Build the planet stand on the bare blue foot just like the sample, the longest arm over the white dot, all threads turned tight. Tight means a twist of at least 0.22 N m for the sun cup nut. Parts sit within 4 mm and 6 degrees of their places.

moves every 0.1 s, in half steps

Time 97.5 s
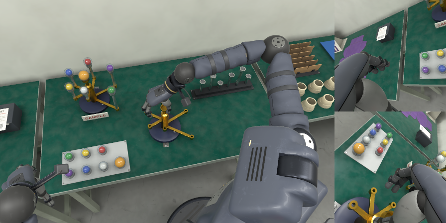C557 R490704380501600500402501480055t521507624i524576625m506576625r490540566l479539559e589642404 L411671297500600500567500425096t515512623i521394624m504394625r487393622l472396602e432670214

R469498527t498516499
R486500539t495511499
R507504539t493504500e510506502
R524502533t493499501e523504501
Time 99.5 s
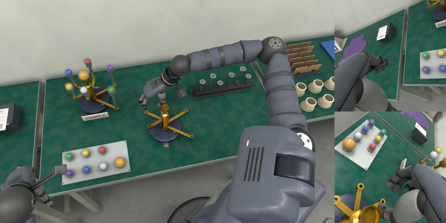C557 R488703388500600500402500481031t518530622i524576625m506576625r490540566l479539559e590644404 L410672297500600500567500426096t515512623i521394624m504394625r487393622l472396602e432670214

R536506483t493483502
R532504475t498481502
R533502481t504478502
R540500491t507477503
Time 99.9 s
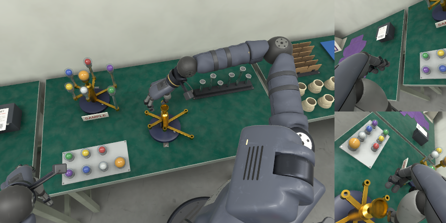C557 R493703386500600501402500480038t502523622i524576625m506576625r490540566l479539559e595644404 L409672297500600500567500426096t515512623i521394624m504394625r487393622l472396602e432670214

R530500493t511481502
R511496499t507500501
Rt504508500
Rt502510500
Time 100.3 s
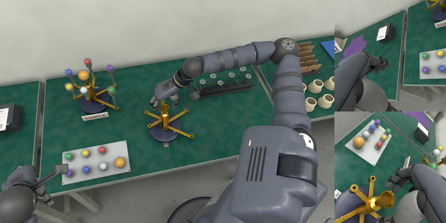C557 R498703385500600500402500480051t515510625i524576625m506576625r490540566l479539559e599645404 L410671297500600500567500425096t515512623i521394624m504394625r487393622l472396602e432670214

hold
Rt500503500
hold
hold
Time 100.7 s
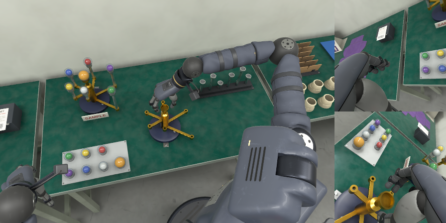C557 R498703385500600500402500480045t515516624i524576625m506576625r490540566l479539559e599645404 L410671297500600500567500425096t515512623i521394624m504394625r487393622l472396602e432670214

R500500500
hold
hold
R502498499500484500500e498502501
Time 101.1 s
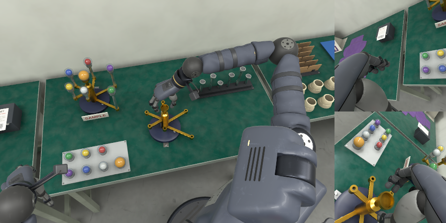C557 R497703385500600500402500480045t515517624i524576625m506576625r490540566l479539559e599645404 L410671297500600500567500426096t515512623i521394624m504394625r487393622l472396602e432670214

R500500500500466500500
R498502501500452500500
R500502500500442500500
R500500500500438500500
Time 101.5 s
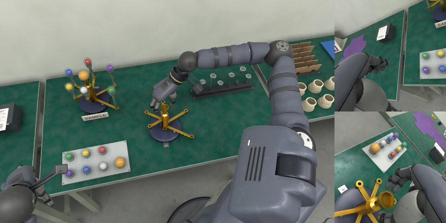C557 R497703385500600500411501454045t515517624i524576625m506576625r490540566l479539559e595650405 L410671297500600500567500426096t515512623i521394624m504394625r487393622l472396602e432670214

R500500500500436500500e459518503
R500502500500436500500
R500500500500436500500
R500502500500438500500
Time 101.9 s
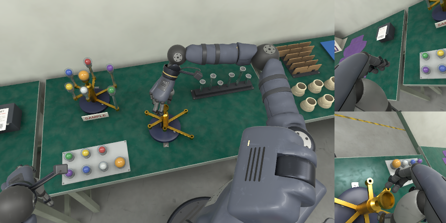C557 R498703385500600500444500417045t515517624i524576625m506576625r490540566l479539559e585654405 L410671297500600500567500426096t515512623i521394624m504394625r487393622l472396602e432671214

R500502500500440500500e445502494
R500500500500452500500
R500498500500468500500t500504500i500496500m500496500
R502500499500484500500t500505500i500495500
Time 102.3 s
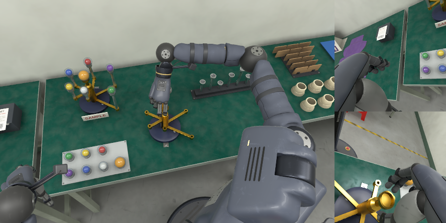C557 R498703385500600500483500401043t515518624i524576625m506575625r490540566l479539559e576655404 L410671297500600500567500426096t515512623i521394624m504394625r487393622l472396602e432670214

Rt500505500m500496500
Rt500504500i500496500m500496500
Rt500504500i500496500m500496500
Rt500504500i500496500m500496500
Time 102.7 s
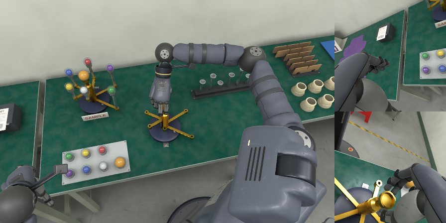C557 R498703385500600500485500401031t515523625i524570625m506570625r490540566l479539559e575655404 L410671297500600500567500425096t515512623i521394624m504394625r487393622l472396602e432670214

Rt500505500i500496500m500496500
Rt500499500i500496500m501500500
Rt500507498i499498499m500498499
Rt501520495i498492498m500491497r500500497l500500498
Rt503531490i498487496m499486495
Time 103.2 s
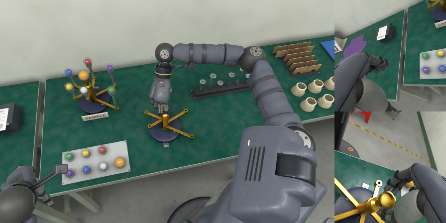C557 R498703385500600500485500401027t515526624i523567625m506568625r490540565l479539558e575655404 L410671297500600500567500426096t515512623i521394624m504394625r487393622l472396602e432670214

Rt502524493i499489497m500489496r500500497l501500497
Ri499488497m500488496r500500497
Rl501501498
Rt502524492r500500497l500500498
hold
Rr500501497l500500498
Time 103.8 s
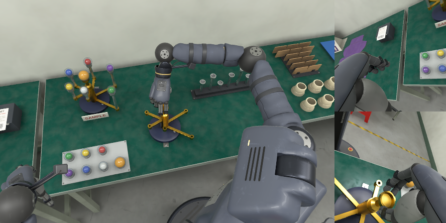C557 R498703385500600500484500401026t516526624i524567625m506568625r490540560l479539554e575655404 L410671297500600500567500426096t515512623i521394624m504394625r487393622l472396602e432670214

hold
Rr500501497l500501498
R500500500500508500500
R500500500500518500500
R500500500500528500500r500501499l500501499
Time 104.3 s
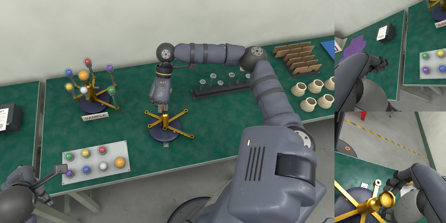C557 R498703385500600500480500402026t515526624i525566625m506568625r490541557l478540552e577655405 L410671297500600500567500425096t515512623i521394624m504394625r487393622l472396602e432670214

R500500500500536500500
R499500498500540500500t504528490i497487496m499486495r500501499l500501499
R499500498500538500500t507531488i497485495m499484493r499501499e535490502
R497500499501534502500t509532487m499483493
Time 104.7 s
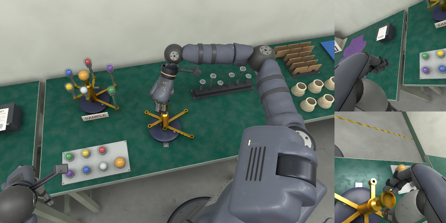C557 R498703385500600500452500412024t510527624i525565625m506568625r490542556l478542551e584654405 L410671297500600500567500425096t515512623i521394624m504394625r487393622l472396602e432670214

R497500499501532502500t511532487
R498500501500530500500t512532487
R498500501500528500500i496485495
R497500499500528500500
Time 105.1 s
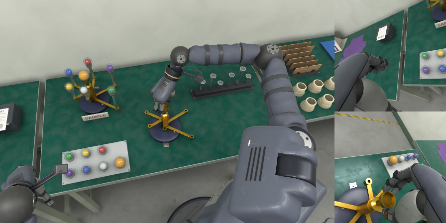C557 R498703385500600500434500425024t510527624i526565625m506567625r489543556l478542551e590653405 L410671297500600500567500426096t515512623i521394624m504394625r487393622l472396602e432670214

R498500501500526500500t513532487
R498500501500524500500e517484498
R498500501500522500500t515533487
R498500501500520500500
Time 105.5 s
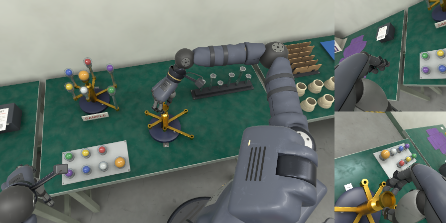C557 R498703385500600499422500438024t510527624i525565625m506567625r489543556l478542551e593651405 L410671297500600500567500425096t515512623i521394624m504394625r487393622l472396602e432670214

R498500501500520500500
R498500501500520500500
R498500501502518499500t516533486
R498500501502518499500
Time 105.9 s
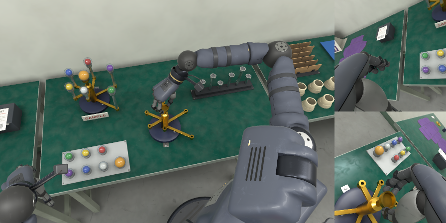C557 R498703385500600500414500448024t510527624i525565625m506568625r489543556l478542551e596649405 L410671297500600500567500426096t515512623i521394624m504394625r487393622l472396602e432670214

R498500501500518500500
R498500501500518500500t516534486i496484494
R498500501500518500500
R498500501500516500500t517534486
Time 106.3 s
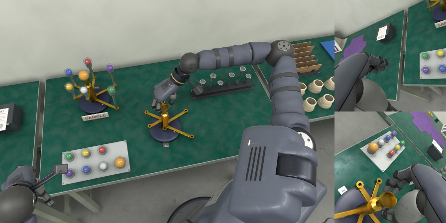C557 R498703385500600499409500459025t511527624i525565625m506568625r489543556l478542551e597648405 L410671297500600500567500426096t515512623i521394624m504394625r487393622l472396602e432670214

R499500503500512500500
Rt507532486i496486495
Rt489518492i498488496m500483493
Rt490506499i498488496
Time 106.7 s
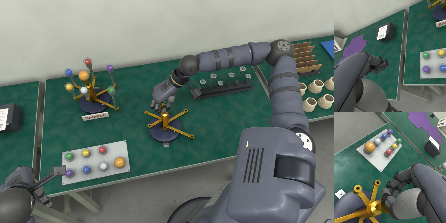C557 R497703384500600499407500463000t529553614i523560623m506562624r489543556l478542551e597647404 L410672296500600500567500426096t515512623i521394624m504394625r487393622l472396602e432670214

Rm499487495
R504500503500500500500t492506498i498485495m499486494 B500500500
Rt492507497m499484493
Rt493509496i499484495
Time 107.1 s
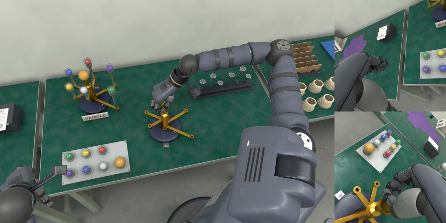C557 R496703384499600499407499463000t526554616i522559624m507559624r489543556l478542551e597647405 L410672297500600500567500426096t515512623i521394624m504394625r487393622l472396602e432670214

Rm499486494 L504498503
Rt493510495
Rt496508496
Rt493495502i499494497m499496497r500499502l501499502
Rt490475507i500509501m499510500r501498506l501499503
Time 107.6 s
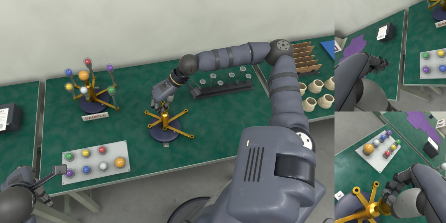C557 R496703384499600499407499463000t526553616i523560625m507559624r490542557l478541552e597647405 L410672297500600500567500426096t515512623i521394624m504394625r487393622l472396602e432670214

Rt489468507i501514501m499514501r500498509l501498507
Rt488462507i500515501m500517501r500499507l501498506
R508510507t489460505i500511500r500500504l500499504
Rt493468502i500505500m500505500r500500502l500500502
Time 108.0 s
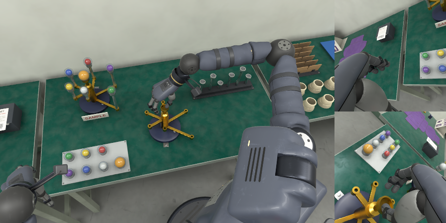C557 R496702384499600499407498463032t515530621i524576626m507576625r490540565l479539558e597647404 L410671297500600500567500426096t515512623i521394624m504394625r487393622l472396602e432670214

Rt497469502m500501500
Rt497470502
Rt498470502
Rt499470501
Rt499468501
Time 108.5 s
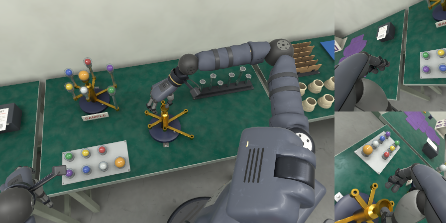C557 R495701383499600499407498463037t513525622i524577626m506577625r490540566l478539559e596647404 L410672296500600500567500426096t515512623i521394624m504394625r487393622l472396602e432670214

Rt500467500
Rt500466500
Rt501465499
R520510512
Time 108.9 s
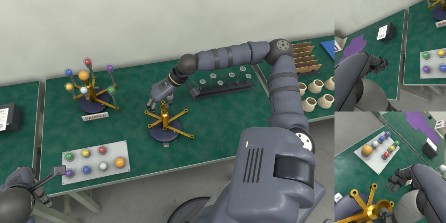C557 R495701383498600499407498463038t514524623i524577626m506577625r490540566l478539559e596647404 L409672296500600500567500426096t515512623i521394624m504394625r487393622l472396602e432670214

R523500515503500496500t502466498
R523494515t502468498
R513486507t501495499
R501486502t500518502
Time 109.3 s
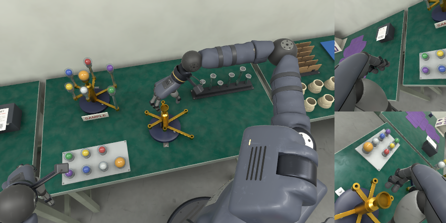C557 R498699386500600500407500464067t516495622i524577626m506577625r490540566l478539559e598646404 L411671298500600500567500425096t515512623i521394624m504394625r487393622l472396602e432670214

R494494497t499521502 L495502496
Rt499515501
hold
hold
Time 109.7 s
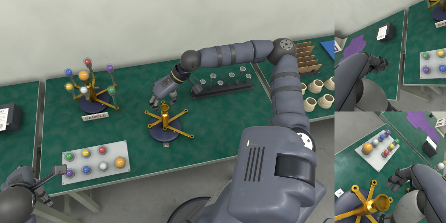C557 R497699385500600500407500463046t515516625i524577626m506577625r490540566l478539559e598646404 L410671297500600500567500426096t515512623i521394624m504394625r487393622l472396602e432670214

hold
R501500502 L498500501
hold
R500502500
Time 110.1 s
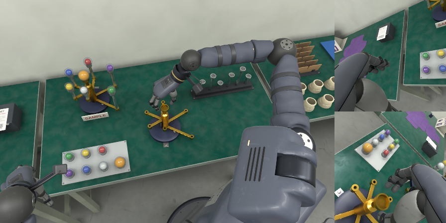C557 R498699385500600500407500463045t515517625i524577626m506577625r490540566l478539559e598646404 L410671297500600500567500426096t515512623i521394624m504394625r487393622l472396602e432670214

R502510499 L503500501
R502518499
R500520500
R500516500
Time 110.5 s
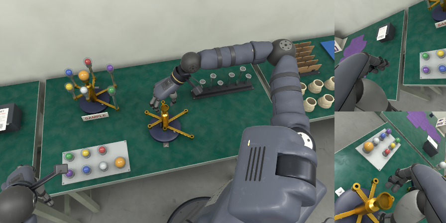C557 R498702385500600500407500463045t515517625i524577626m506577625r490540566l478539559e598647404 L410671297500600500567500426096t515512623i521394624m504394625r487393622l472396602e432670214

R500508500
R500502500
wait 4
R500500500
hold
R498500501
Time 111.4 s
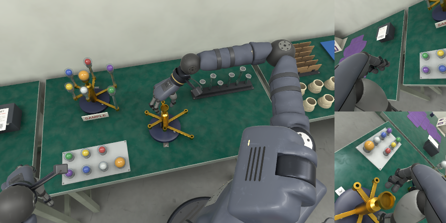C557 R497703385500600500407500463045t515517625i524577626m506577625r490540566l478539559e598648404 L410671297500600500567500426096t515512623i521394624m504394625r487393622l472396602e432670214

hold
R500500500
hold
R502500499500490500500
R500500500500476500500
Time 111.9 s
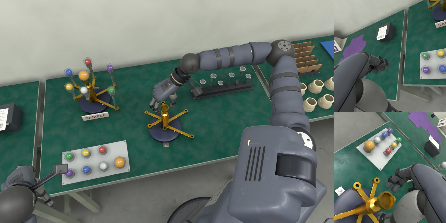C557 R497703385500600500408500460045t515517625i524577626m506577625r490540566l478539559e597648405 L410671297500600500567500426096t515512623i521394624m504394625r487393622l472396602e432670214

R500502500500460500500e479516504
R500504500500446500500
R500502500499440498500
R500500500499440498500e454514502
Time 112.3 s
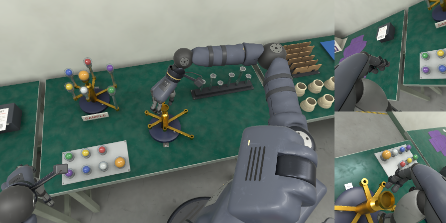C557 R497703385500600500429500429045t515517625i524577626m506577625r490540566l478539559e591653406 L410671297500600500567500426096t515512623i521394624m504394625r487393622l472396602e432670214

R499500498500450500500
R497500499501464502500i500497500m500499501
R500502500500480500500t500504500i500493500m500495501
Rm500495500
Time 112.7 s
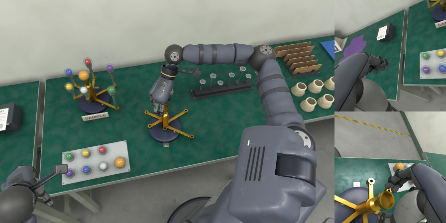C557 R497704385500600500452500412042t515518625i524574626m506575626r490540566l478539559e584655405 L410671297500600500567500426096t515512623i521394624m504394625r487393622l472396602e432670214

Rt500505500i500493500m500494500
Rt500505500i500493500m500494500
Rt500505500i500493500m500494500
Rt500505499i500498499m500494499
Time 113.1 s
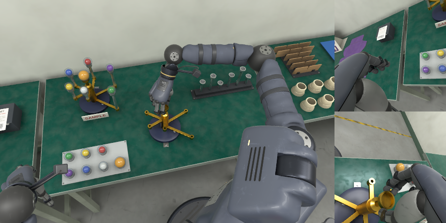C557 R497704385500600500452500412030t515523625i524567626m506568626r490540566l478539559e584655405 L410671297500600500567500426096t515512623i521394624m504394625r487393622l472396602e432670214

Rt500500499m500494500 L500500500
Rt501510498i499492498m500496498
Rt502522494i498485496m499491495r500500497l500500498
Rt503532489i497481494m499486493l501500497
Rt503529491i497483495m499488495r500500497
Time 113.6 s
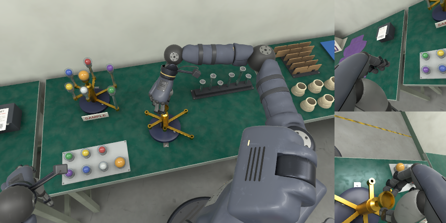C557 R497704385500600500452500412025t514525624i524566626m506565625r490540563l479539557e584655405 L410671297500600500567500426096t515512623i521394624m504394625r487393622l472396602e432670214

Rr500500497l501501498
Rt504527491l501501498
Rr500500497l500500498
Rr500500497l500500498
hold
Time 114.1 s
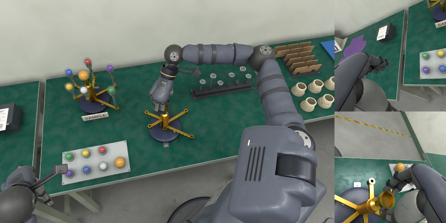C557 R497704385500600500452500412025t514525624i524566626m506565625r490540560l479540554e584655405 L410671297500600500567500426096t515512623i521394624m504394625r487393622l472396602e432670214

R501498502500504500500i497482494r500501497l500501498
R501500502500510500500
R500500500500520500500
R500498500500526500500t505531489i497480493m500485494r500501499l500501499
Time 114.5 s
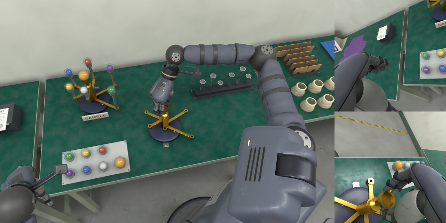C557 R497704385501600500447500415025t513525624i524566626m506565625r490541557l478541552e586654406 L410671297500600500567500426096t515512623i521394624m504394625r487393622l472396602e432670214

R500500500501528502500t506533487i497479492m500484493e522488500
R500500500501528502500t508533488r500501499l500501499
R502498499500526500500i495480493r500501499
R500500500500524500500t511533488
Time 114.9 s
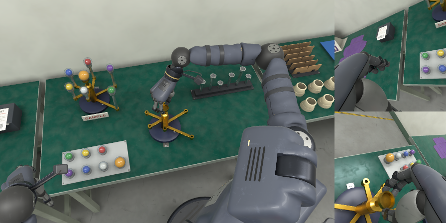C557 R497704385500600500429500429023t509526624i526564626m506564625r490542556l478542551e591653405 L410671297500600500567500426096t515512623i521394624m504394625r487393622l472396602e432670214

R500500500500522500500
R503498501500520500500t513534487m499486494r499501500
R503500501500520500500
R500500500500520500500t516533487
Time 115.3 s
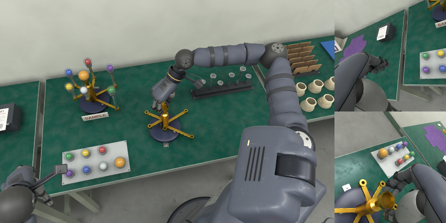C557 R497704385500600499421500439023t508526624i524565626m506564625r490543556l478542551e594652405 L410671297500600500567500426096t515512623i521394624m504394625r487393622l472396602e432670214

R500498500500518500500
R501498502500516500500t517534487e510484497
R499500503502516499500
R499500503502518499500
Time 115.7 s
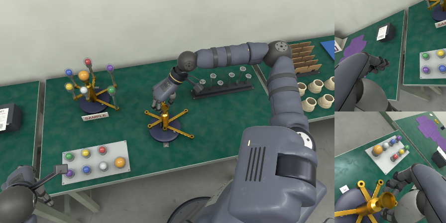C557 R497704385500600500413500450025t512525624i524564626m505565625r490543556l478542551e596649405 L410671297500600500567500426096t515512623i521394624m504394625r487393622l472396602e432670214

R499500503500518500500
R500500500500516500500
R503500496500514500500i497478492m500488495
R503500496500510500500
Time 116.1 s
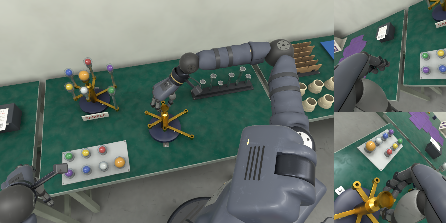C557 R497703386500600500408500461023t513525624i525565626m505562624r490543556l478542551e597648405 L410671297500600500567500426096t515512623i521394624m504394625r487393622l472396602e432670214

R503500496500506500500
hold
hold
R502498499500500500500i494477491m501490495
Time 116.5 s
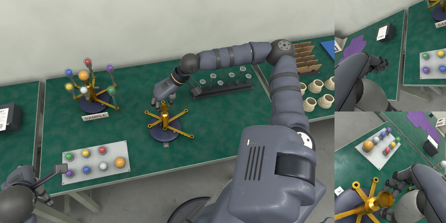C557 R497703386499600500407499463023t513526624i526565626m505562624r490543556l478542551e597647404 L410671297500600500567500426096t515512623i521394624m504394625r487393622l472396602e432670214

hold
hold
hold
hold
R502500499500500500500
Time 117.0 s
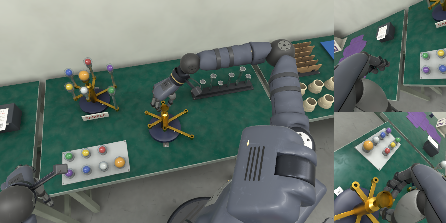C557 R497703386499600500407499463023t514525624i523566626m506562624r490543556l478542551e597648404 L410671297500600500567500426096t515512623i521394624m504394625r487393622l472396602e432670214

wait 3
Rt508522494i499486496m500494498
Rt501504500i500497500m500499500
Rt500499500i500501500m500501500
Rt500498500i499502500m500502500
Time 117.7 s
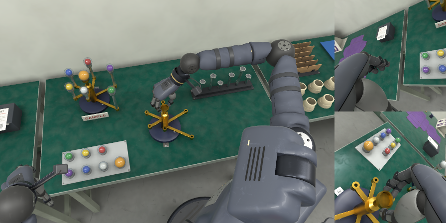C557 R497703386499600500407499463027t513524625i524568627m506564625r490543556l478542551e597648404 L410671297500600500567500426096t515512623i521394624m504394625r487393622l472396602e432670214

Rt501497499i499503499m500503499
Rt501495500i499506499m500506500r500499501l500499501
Rt501492500i500510499m500513500r500500503l500500503
R500498500t501495500i501507499m500510501r500499504l500499504
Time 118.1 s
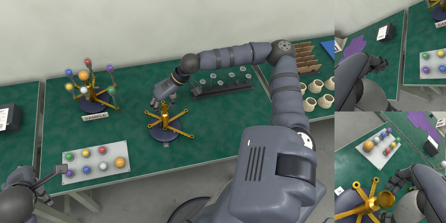C557 R497704386499600500407499463043t514517624i523576626m506574625r490543558l478542553e598648404 L410671297500600500567500426096t515512623i521394624m504394625r487393622l472396602e432670214

Rt501498500i501503500l501498506
Ri500499500r501497504
Ri500499500r500498504l501500502
Rt500501500r500499505l500500502
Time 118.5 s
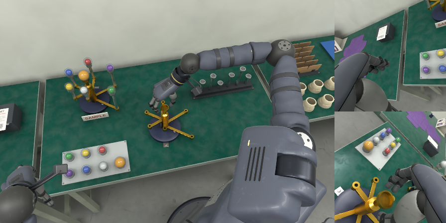C557 R497703386499600500407499463045t515516624i523577625m506577625r490540563l478540558e598648404 L410671297500600500567500426096t515512623i521394624m504394625r487393622l472396602e432670214

Rr500500502
Rr500500502
Rl501499501
R500500500500496500500
R503500496501484497500
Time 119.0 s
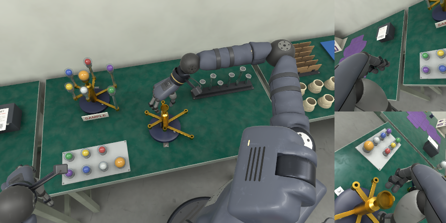C557 R497703386499600500408499462044t515517624i523576625m506577625r490540566l479539560e597648405 L410671297500600500567500426096t515512623i521394624m504394625r487393622l472396602e432670214

R503502494501468497500
R502502495500454500500
R501502497500446500500
R501502497500444500500e461514502
